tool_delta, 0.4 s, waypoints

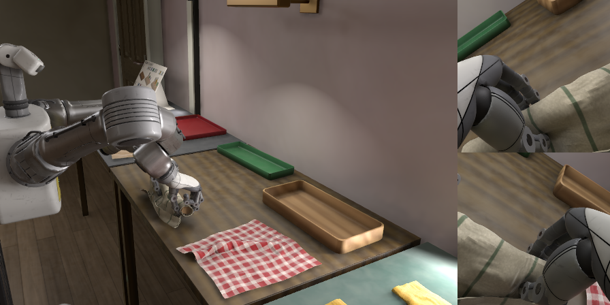R -131 584 1119, -6 99 10, 88 0 47, 22, tips 15 30 134, 26 67 136, 7 69 136, -11 44 64. L -202 584 1256, 6 99 -11, -88 0 -48, 28, tips 14 -25 134, 26 -70 135, 7 -69 135, -11 -44 63. Base. Camera 626, 0 34 94, 100 -1 0

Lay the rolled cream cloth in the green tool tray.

R502501480500500500485t501511498i499494498m500494498r500501497 L503500479500500500485t501489498i499507499m500505499r500497497 B500500500
